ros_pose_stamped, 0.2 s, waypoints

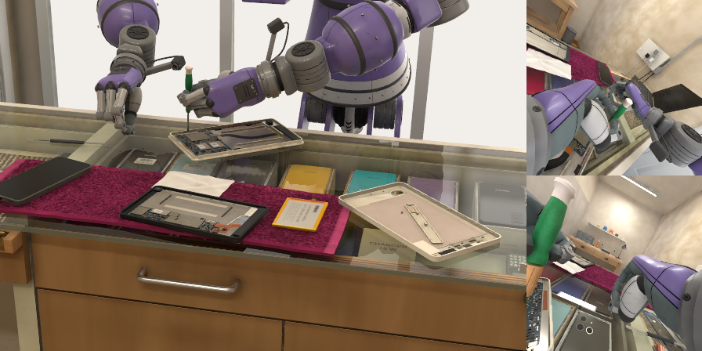R 690 -307 32, 55 16 -82, 83 -5 55, 0, tips 17 40 106, 19 53 108, 7 44 71, -10 41 63. L 590 -228 82, -34 -89 -29, -94 31 15, 2, tips 18 -34 106, 19 -57 108, 6 -45 65, -10 -43 57. Camera 1964 187 538, -90 -18 -39, -20 98 2
right_pose: {position: {x: 0.6897, y: -0.3072, z: 0.0316}, orientation: {x: 0.675, y: 0.675, z: 0.261, w: 0.146}}
right_gripper: {position: 0.0000}
right_thumb: {thumb_x: 0.0172, thumb_y: 0.0404, thumb_z: 0.1058}
right_index: {index_x: 0.0190, index_y: 0.0525, index_z: 0.1076}
right_middle: {middle_x: 0.0067, middle_y: 0.0435, middle_z: 0.0709}
right_ring: {ring_x: -0.0099, ring_y: 0.0410, ring_z: 0.0629}
left_pose: {position: {x: 0.5897, y: -0.2280, z: 0.0818}, orientation: {x: 0.507, y: -0.623, z: 0.297, w: 0.517}}
left_gripper: {position: 0.0020}
left_thumb: {thumb_x: 0.0176, thumb_y: -0.0338, thumb_z: 0.1064}
left_index: {index_x: 0.0188, index_y: -0.0569, index_z: 0.1079}
left_middle: {middle_x: 0.0064, middle_y: -0.0446, middle_z: 0.0649}
left_ring: {ring_x: -0.0098, ring_y: -0.0428, ring_z: 0.0573}

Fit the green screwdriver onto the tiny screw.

right_pose: {position: {x: 0.6897, y: -0.3071, z: 0.0315}, orientation: {x: 0.675, y: 0.675, z: 0.261, w: 0.146}}
right_thumb: {thumb_x: 0.0173, thumb_y: 0.0417, thumb_z: 0.1058}
right_index: {index_x: 0.0190, index_y: 0.0512, index_z: 0.1068}
right_middle: {middle_x: 0.0066, middle_y: 0.0437, middle_z: 0.0711}
right_ring: {ring_x: -0.0099, ring_y: 0.0410, ring_z: 0.0630}
left_pose: {position: {x: 0.5914, y: -0.2273, z: 0.0810}, orientation: {x: 0.506, y: -0.612, z: 0.295, w: 0.531}}
left_gripper: {position: 0.0001}
left_thumb: {thumb_x: 0.0179, thumb_y: -0.0360, thumb_z: 0.1052}
left_index: {index_x: 0.0194, index_y: -0.0529, index_z: 0.1060}
left_middle: {middle_x: 0.0064, middle_y: -0.0446, middle_z: 0.0650}
left_ring: {ring_x: -0.0097, ring_y: -0.0428, ring_z: 0.0574}
